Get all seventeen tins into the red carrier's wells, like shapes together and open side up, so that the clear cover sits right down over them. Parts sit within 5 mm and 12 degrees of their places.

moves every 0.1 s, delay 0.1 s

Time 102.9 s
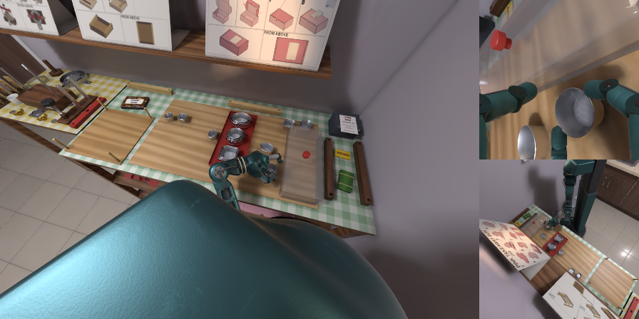C559 R534644330572565524439576480058t500465653i533519653m467519653e503645255 E549559

R470487537
R469487539500500500500i495497498m506497498
R469486539i494497498
R469486538m506496498
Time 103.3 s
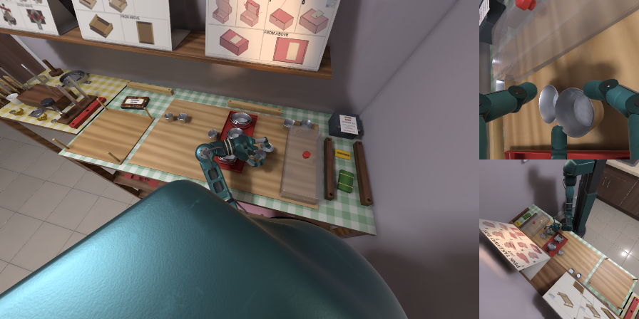C559 R522638345573564524439577480058t500465653i533519653m467519653e494639272 E549559

R469487538i493496498
R469489539m507496498
R470491538
R472495535i493496498
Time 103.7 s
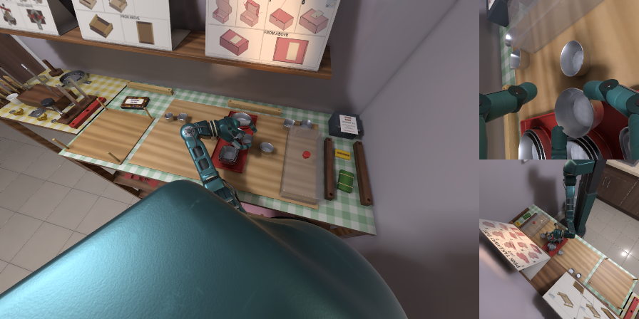C559 R509632362573564523439577480057t500465653i533519653m467519653e484627289 E549559

R476498530i492496498m508496498
R483500521
R490500512i492495498m508495498
R495500506
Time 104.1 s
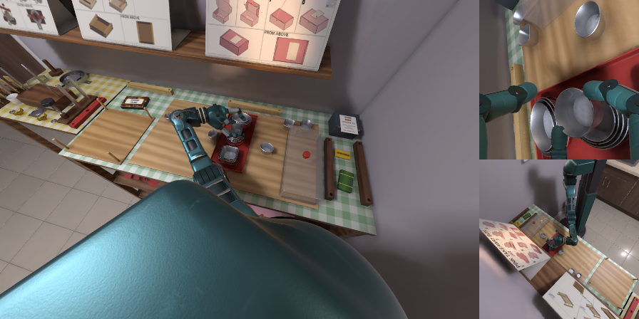C559 R499631375573564523439577480057t500465653i533519653m467519653e477613300 E549559

Ri491495498m509495498
hold
Rm510494497
R501501499t500497500i492496498m508496497
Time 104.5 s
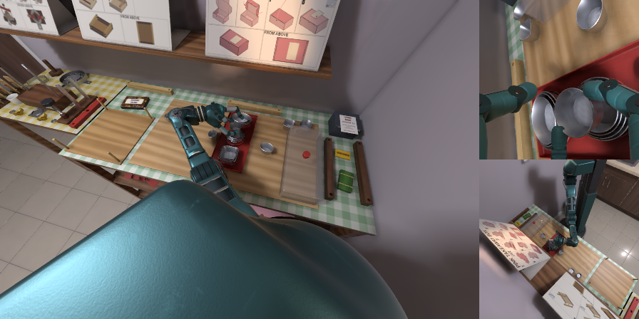C559 R497631377573564524439577480057t500465653i532519653m467519653e476611302 E549559

R500507497
R499514496
R499516497i493496498m507496498
R500515499
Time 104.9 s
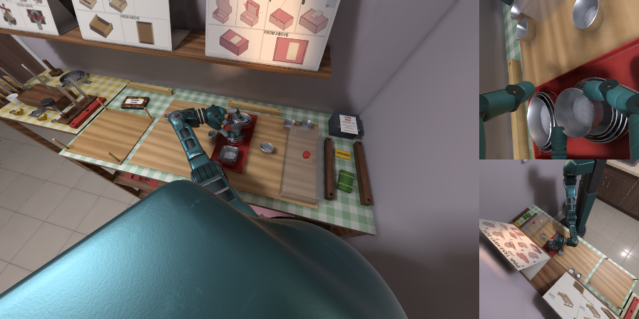C559 R497634376573564524439577480059t500462653i533519653m468519652e476612301 E549559

R501512502
R503508503
R502503502
R501501501
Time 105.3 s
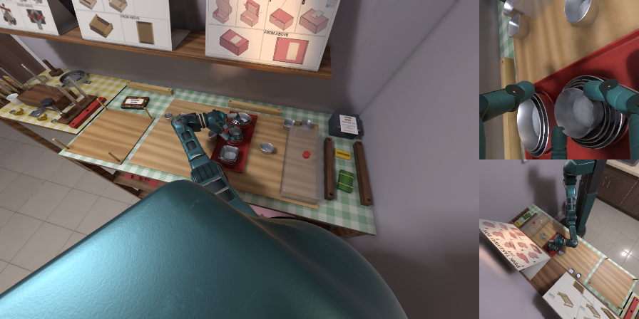C559 R497639376573564524439577480059t500462653i533519653m467519652e476612301 E549559

hold
hold
R500498500t500498500i495497498m504498499
R500497500t500492500i501501498m498501499
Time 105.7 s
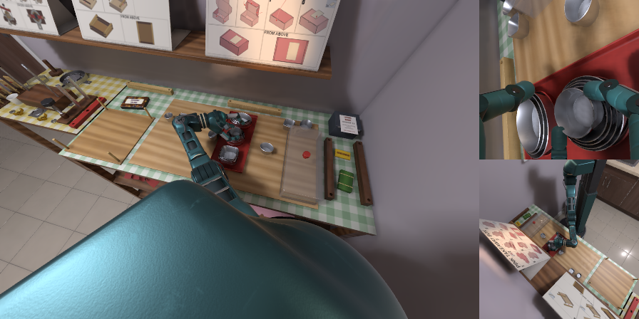C559 R498640377573564524439577480059t500462653i533519653m467519652e476612301 E549559

R500496500t500487500i508504499m492505500
R500493500t500484500i515509499m485508500
R500487499502500501500i515509500m486508500
R501482499505499502500i510506501
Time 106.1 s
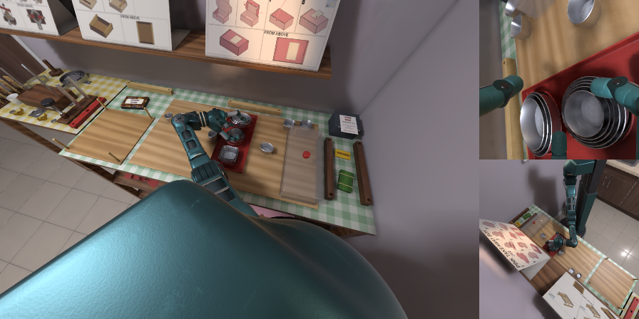C559 R498637377573564524439576480085t500447653i543525651m457525652e476612301 E549559

R502484499514496507500m496502500
R503487498525493513500
R502486499535493518500
R501483502541494522500
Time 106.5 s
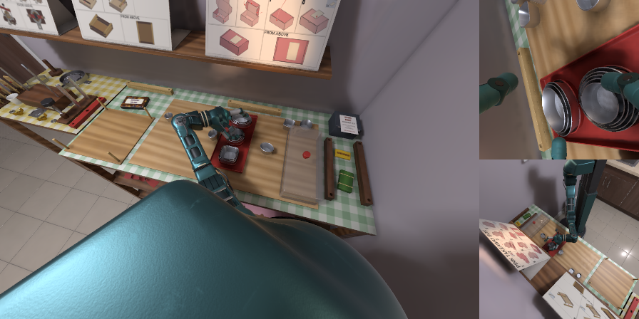C559 R498630377561564547429570496097t500443653i550529652m451528652e480621294 E549559

R501478503544495525500
R501473503544496527500
R503468501544497528500
R506464498543498529500
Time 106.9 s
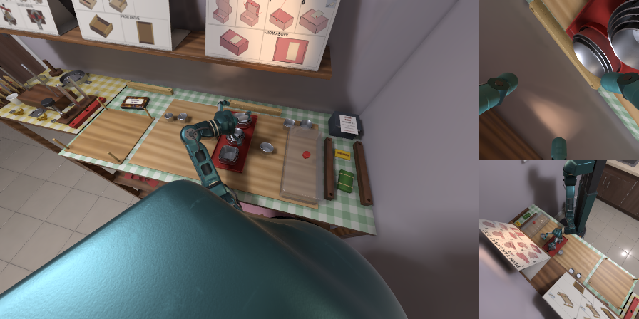C559 R498619379536537586408530525097t500443653i550529652m451528652e487632283 E549559

R510462494542500530500
R514462490541501531500
R519464485541501531500
R524466481541502532500
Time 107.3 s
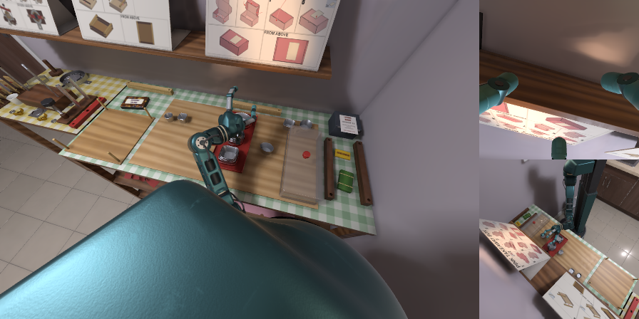C559 R502602376529491595408470525097t500443653i550529652m451528652e492637276 E549559

R528469477540502533500
R532474475539503534500
R536480473538504535500
R538487471538504536500
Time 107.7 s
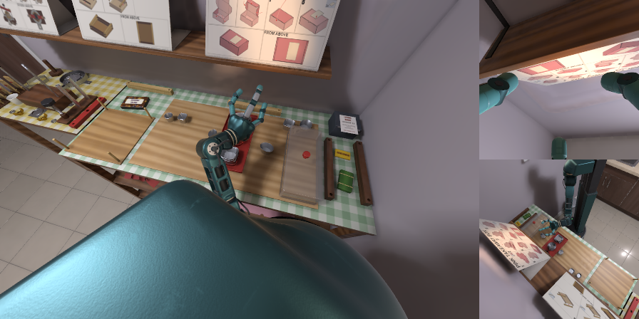C559 R516588365546456577436423494097t500443653i550529652m451528652e496640271 E549559

R540495470537504536500
R541502471536505536500
R540509473535506537500
R538516475535506538500
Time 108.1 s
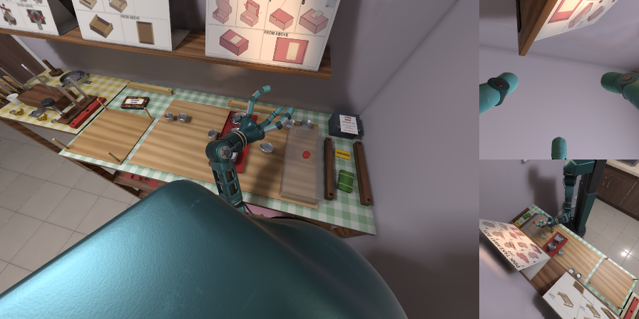C559 R534587352576454546480416450097t500443653i550529652m451528652e500641269 E549559

R536523478534506539500
R533529482533506539500
R529533487532507540500
R525536493531507541500
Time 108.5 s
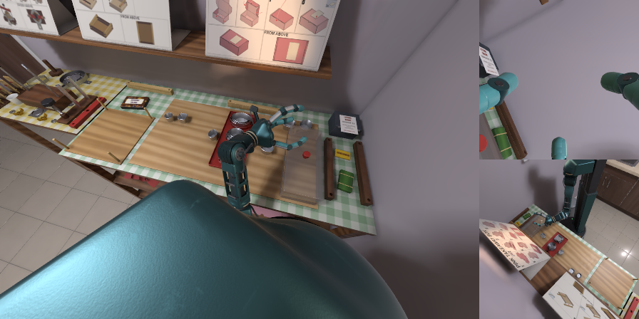C559 R548597343596483524511445417097t500443653i550529652m451528652e504642267 E549559

R521537500530507542500
R520537506528506542500
R521532515522504539500
R524526524516501535500
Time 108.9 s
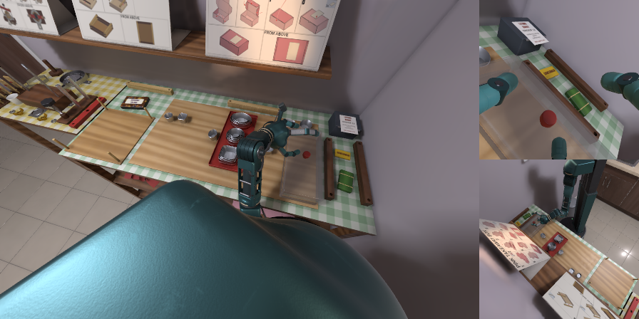C559 R559616343590540519518504402097t500443653i550529652m451528652e508642269 E549559

R529521533511497530500
R533517540507494526500
R534513545504493524500
R532511549503493523500
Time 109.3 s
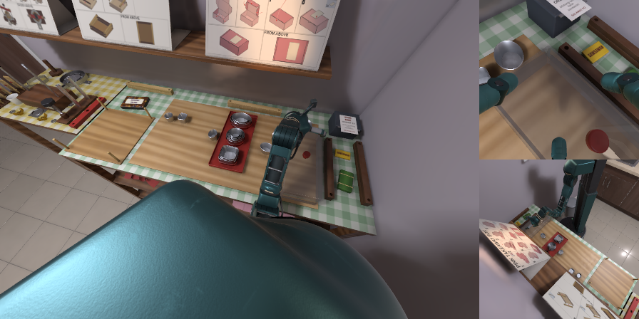C559 R571626358564571530515527405097t500443653i550529652m451528652e520637278 E549559

R529509551502494523500
R527508551501495522500
R521509548500496521500
R516511543500497520500
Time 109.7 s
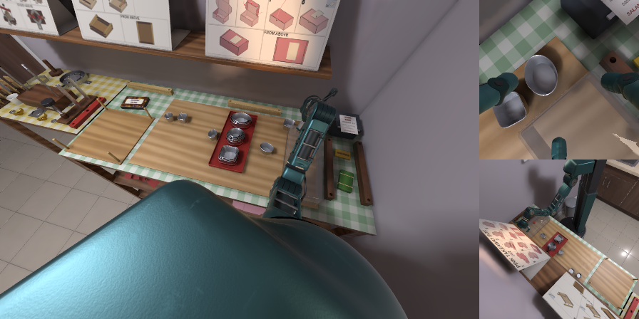C559 R583630380534587535511533406097t500443653i550529652m451528652e536623292 E549559

R512515537500499519500
R507522531500501518500
R503524523499502514500
R500518515500502510500
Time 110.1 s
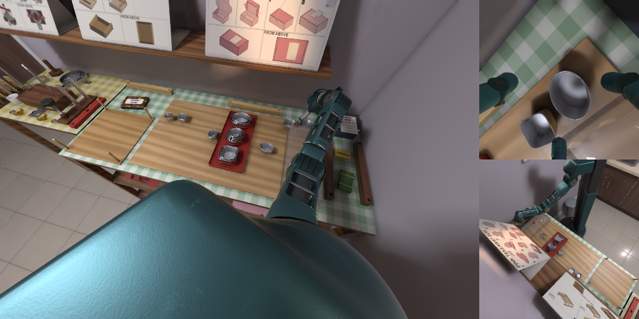C559 R587638395507594534501534406097t500443653i550529652m451528652e548605303 E549559

R499511508500501505500
hold
R499501501500500500500
hold
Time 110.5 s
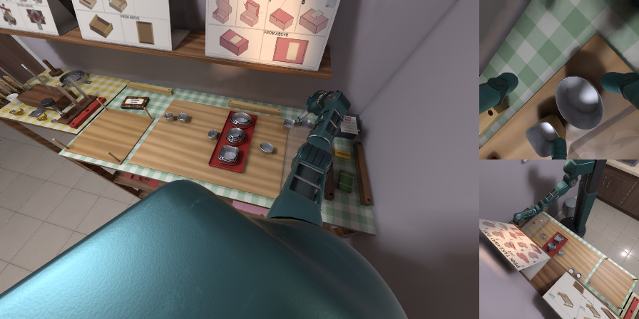C559 R587642398501594534497534406097t500443653i550529652m451528652e550597306 E549559

hold
R499510500t500505500i496497500m505497500
R499519500500499500500t500511500i491495500m510494500
R499519500t500512500i490494500m511494500
R500511501t500511500i490494500m510494500
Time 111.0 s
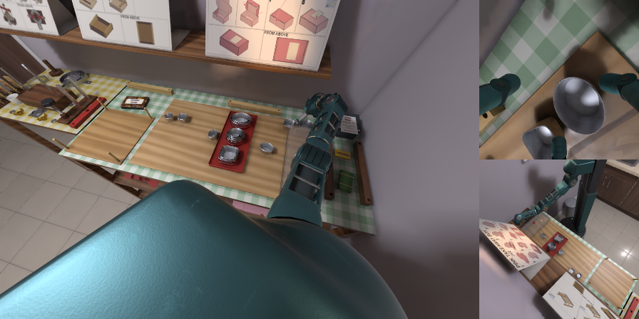C559 R586646398501594534497534406088t500448653i546527652m455526652e550597306 E549559

R500505500t500503500i496498500m504498500
Rt500506499i492495499m508495499
Rt500508498i487493497m512493497
Rt500509498i486492497m514492497
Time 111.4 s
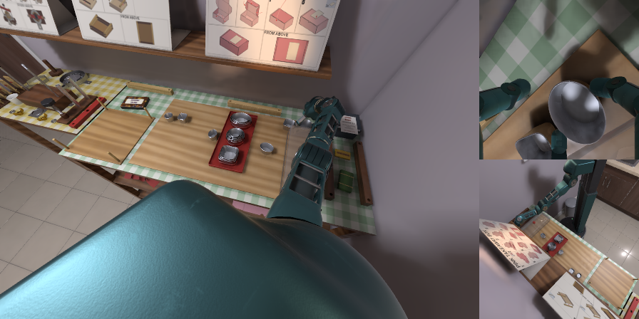C559 R586649398501594534498534406070t500458653i539522653m463522652e550597306 E549559

hold
R500498500t500495501i497498500m502499500
R500490500
R500479500501500500500i496498500m502499500
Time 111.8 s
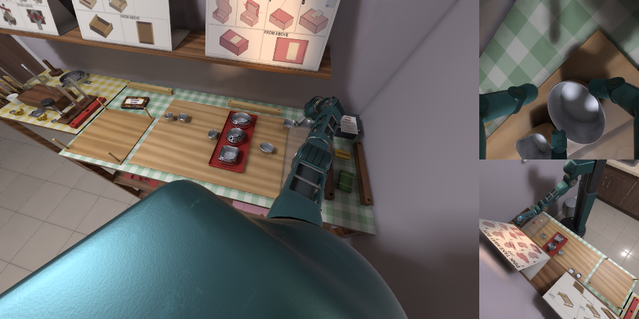C559 R586649398501594534498534406064t500465651i538522652m464521652e550597306 E549559

R499465500505500500500t500498501i495497500m503498500
R497457498508499500500i494497500m504498500
R490461496510496500500m505497500
R480472493509493500500i494497499
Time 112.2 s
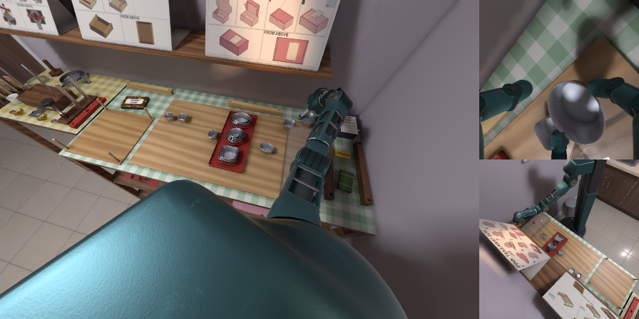C559 R586635398501592540498540408069t500459653i537522653m462522653e550601304 E549559

R470485491504489500500i494496499m506496499
R462495491498487500500m507496499
R460502491492486499500i493496499
R459505491489486499500m508496499
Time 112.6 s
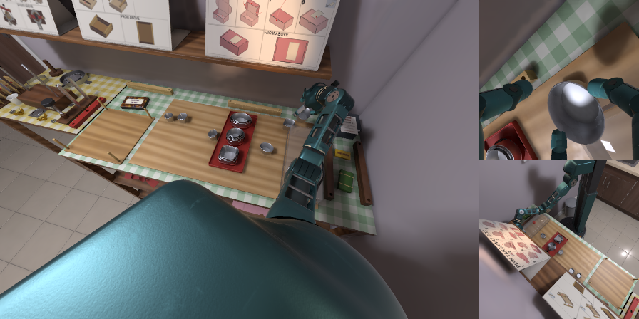C559 R574627395495589546511546412068t500459653i537521653m462522653e546609301 E549559

R459503490491485499500i492496498m508495498
R456505489495484499500
R455513488498485499500i492495498m509495498
R456522488499485500500
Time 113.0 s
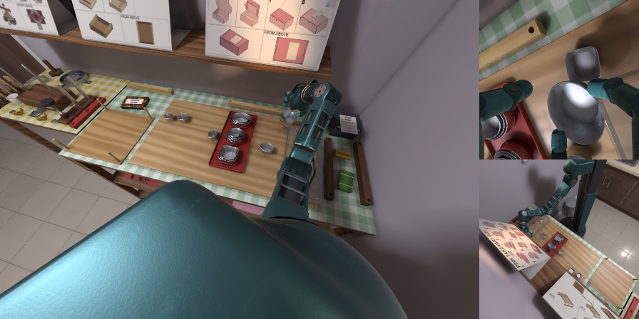C559 R555629390488594533532535412068t500459653i537521653m463522653e540610302 E549559

R456528488499484501500i491495498m509495498
R457529489500485501500m510494498
R462521490500487500500
R466510491500488500500i490494497m511494497
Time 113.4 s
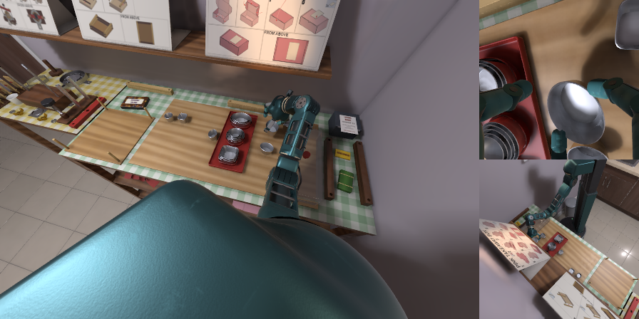C559 R538639385482594529549534420068t500459653i537521653m463521653e532619298 E549559

R464495491500487501500
R460483489499486501500
R456474488499485500500i489494497m511493497
R455473488500484500500
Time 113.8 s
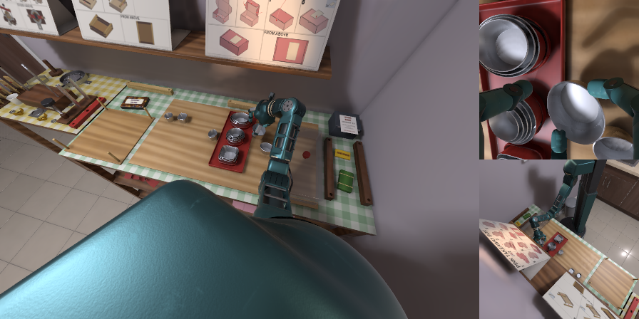C559 R519640381476594525566534433067t500459653i537521652m463521652e527621298 E549559

R453481488500483500500i488493497m512493497
R450491487499483500500
R447498486499482501500
R446501486500481501500
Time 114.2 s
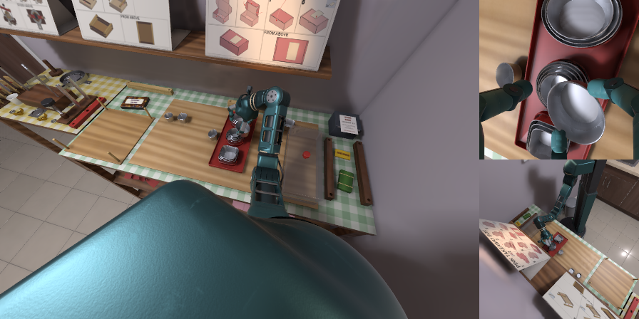C559 R498632375472594518580534451067t500459653i537521652m463521652e519619302 E549559

R447505486500482501500i487493497m513493497
R448510486500482500500
R448513487500482500500i486492497m513492497
R448515487500482501500
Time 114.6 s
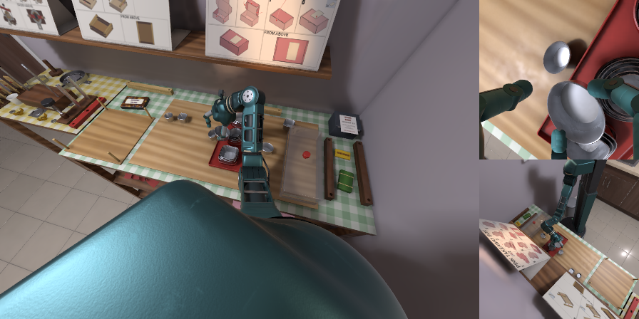C559 R474634369468594509591534475067t500459653i537521652m463521652e509619303 E549559

R450518487500483501500m514492497
R453521488500484500500i486492497
R457519489500485500500i485492497
R462517490500487500500m515491497
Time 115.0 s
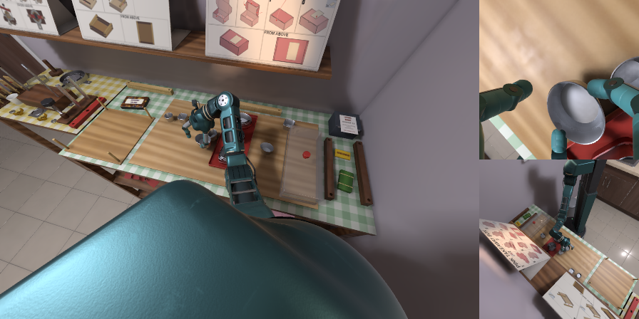C559 R452642364466594501594534499067t500459653i537521652m463521652e498618303 E549559

R473515493500491501500
R485513495500495501500
R494507498i484491496
Rm516491496
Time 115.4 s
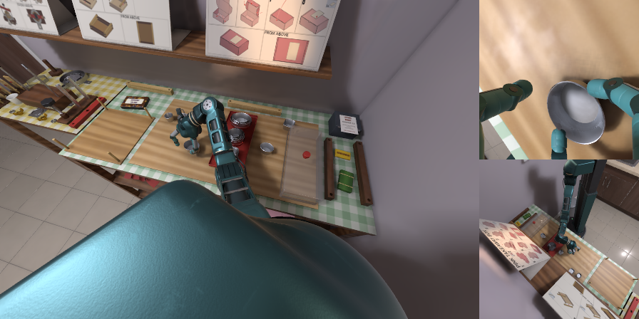C559 R440649361466594495593534513067t500459653i537521653m463521653e492616304 E549559

R501501500500500500500
hold
R500500500t500497500i486492497m514492497
Rt500491500i492495498m508495498
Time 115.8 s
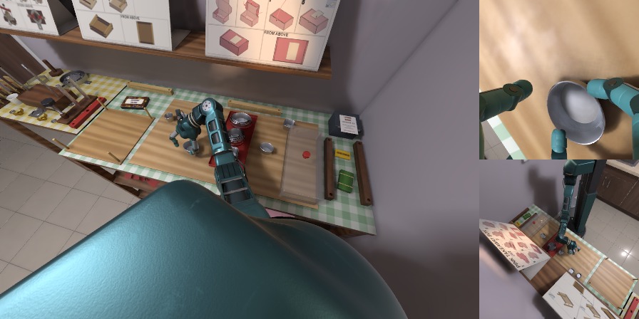C559 R440649361466594495593534513067t500459653i537521653m464521653e492616304 E549559

R500499500t500486500i498499499m502499499
Rt500484500i505503500m495503500
R500499500i507504500m493504500
R500497500i509505500m491505500
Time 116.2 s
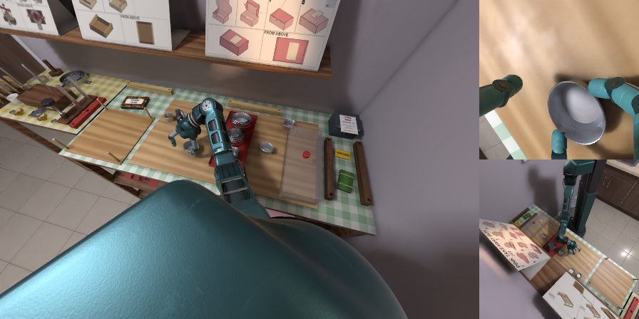C559 R440649360466594495593534513079t500445653i538522653m462522653e492616304 E549559

R501495500i510506500m490506500
R503490501m492505500
R507485502500502500500i505503500
R517485506500506501500
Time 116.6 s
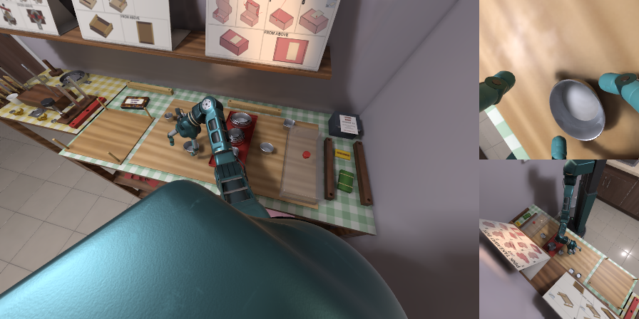C559 R440647361466594495593534513099t500440653i549528653m451528653e492616304 E549559

R529490509500510501500
R541492512500513502500
R548492515500515502500
R551492516500516502500
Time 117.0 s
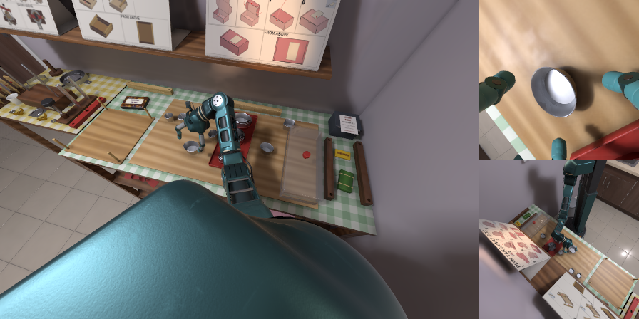C559 R452642364464593500593536500102t500440653i551530653m449529653e499618303 E549559

R551492516500516502500
R551492516500517502500
R551493517500517502500
R552496517500516501500
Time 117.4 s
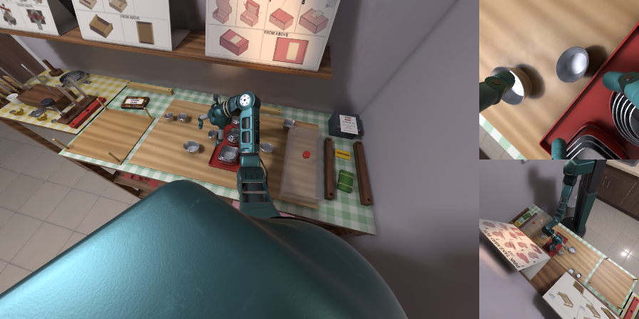C559 R474638371462592510589539477102t500440653i551530653m449529653e510620302 E549559

R552499516501516501500
R552501516501517501500
R551502516501517502500
R551503517502517502500
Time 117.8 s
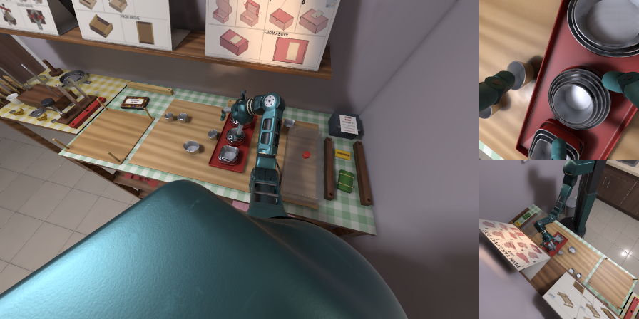C559 R494637378463591518581541459102t500440653i551530653m449529653e521620301 E549559

R551504517502517501500
R551503516501517501500
R551503516501517501500
R551504516502517501500
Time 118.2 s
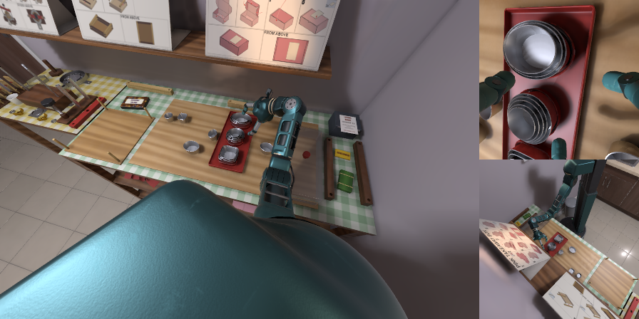C559 R520638386467589530565545438102t500440653i551530653m449529653e530619300 E549559

R551503517502517500500
R551503517502517500500
R551504516502517501500
R548503515502516501500
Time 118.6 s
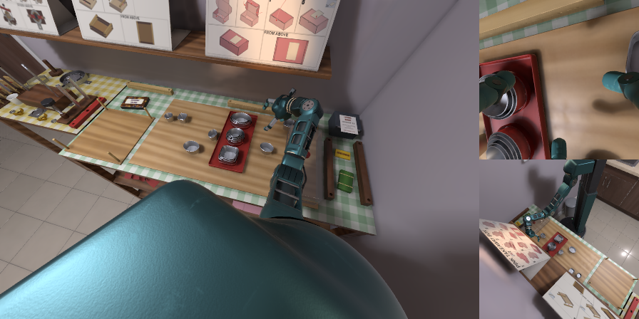C559 R540640392474588538549547426102t500440653i551530653m449529653e538615300 E549559

R543502514502514500500
R533502511502511499500
R522502507502508499500
R510501504
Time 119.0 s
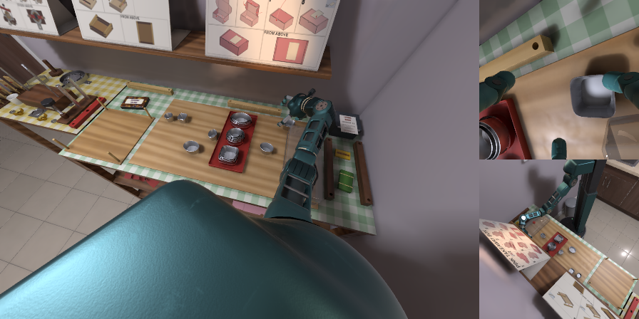C559 R561641399482587546530549418102t500440653i551530653m449529653e544609301 E549559

R503500501
hold
hold
R499510500500501500500t500504500i498499500m502499500
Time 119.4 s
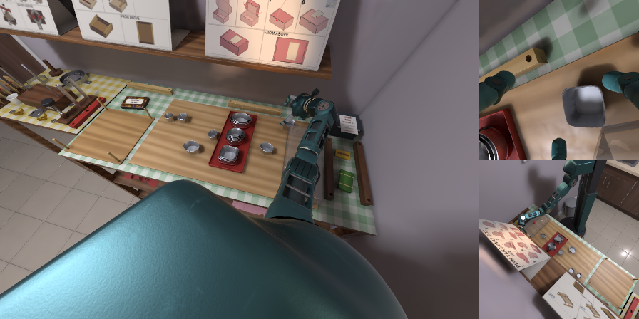C559 R564641400485587548527550418102t500440653i551530653m449529653e545609302 E549559

R499519500t500510500i493496500m507496500
R499518500t500513500i490494500m510494500
R500510500t500509500i490494500m510494500
R500505500t500509500i491495500m509495500
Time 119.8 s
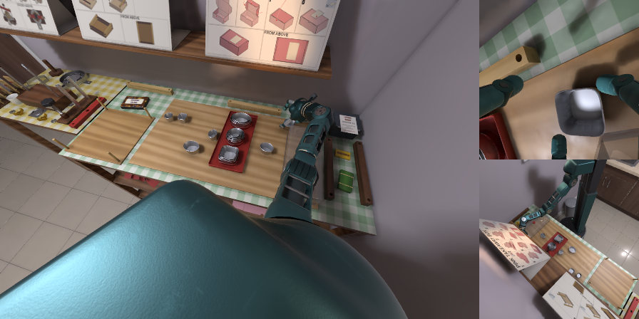C559 R564648400485587548527550418084t500451653i544525653m456525653e544610301 E549559

Rt500505500i496497500m504497500
Rt500500499i499499500m501499500
Rt500502499i494497499m505497499
Rt500506499i489494498m511494498
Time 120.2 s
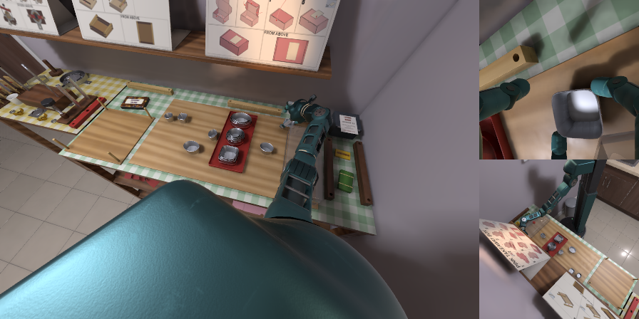C559 R564648400485587548527550418075t500456652i540523653m460523653e544610301 E549559

R500498500t500510498i484491496m515491496
R500490500
R500480500t500496501i498499500m502499500
R499468500
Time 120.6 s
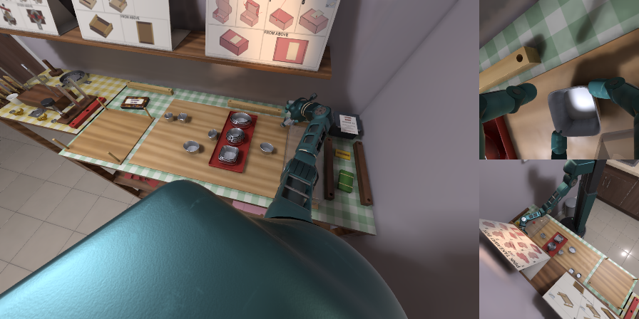C559 R564646400485587548527550418065t500465650i538522652m462522652e544610301 E549559

R498460499
R493464495i496498500m503498500
R486474491499499500500m504498500
R474487484499498501500i495497500m505497500
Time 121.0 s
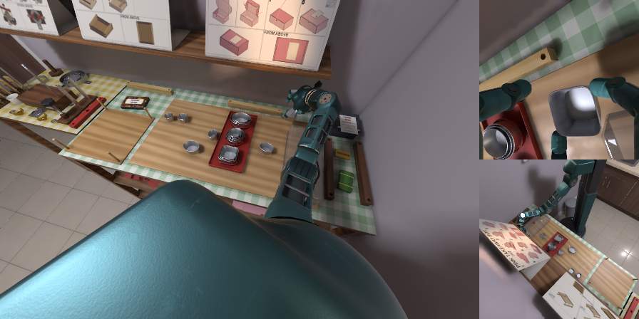C559 R562631399485587548527550418071t500458652i539522653m461522653e544609302 E549559

R463496477500497501500i495497499
R456502472500496500500
R453503471500496500500i494497499m506497499
R452503471500496500500
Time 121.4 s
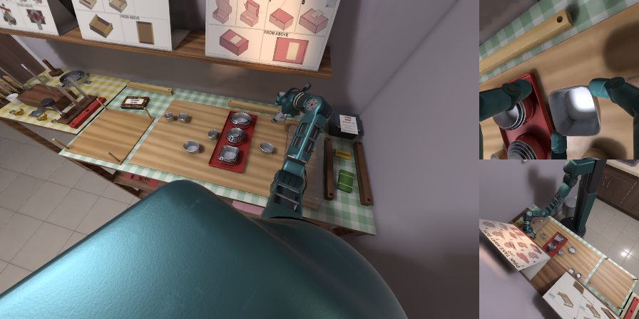C559 R545629389483586547530550419070t500458652i538522653m461522653e537619297 E549559

R452504471499496500500i494496499m507496499
R453504471499496501500
R452504471499496501500m507496498
R452503470500495500500i493496498m508496498
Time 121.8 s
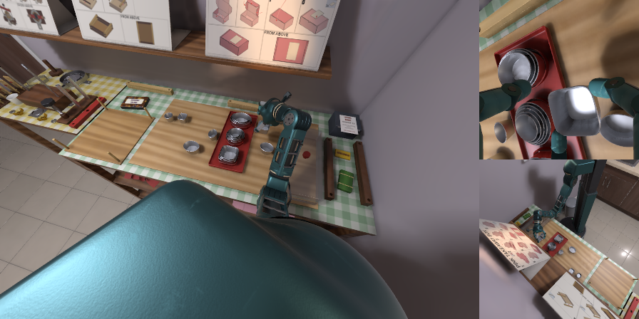C559 R525630376480587546534550421070t500458652i538522653m462522653e526630288 E549559

R453503470500495500500
R453504471499496500500i492495498m508495498
R453504472499496501500
R456503473500496501500
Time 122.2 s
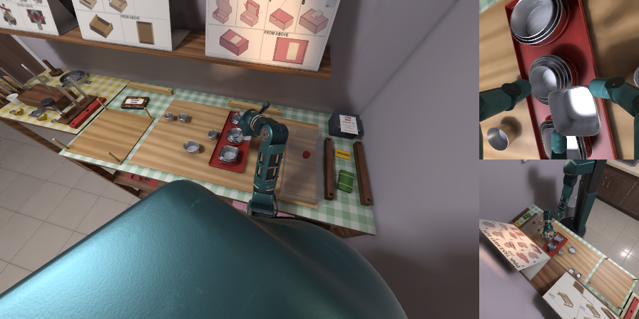C559 R503632363478587545540550423070t500458652i538522652m462522652e516637279 E549559

R460502475500497500500i491495498
R469502480500497500500m509495498
R479501487i490494498
R490501494
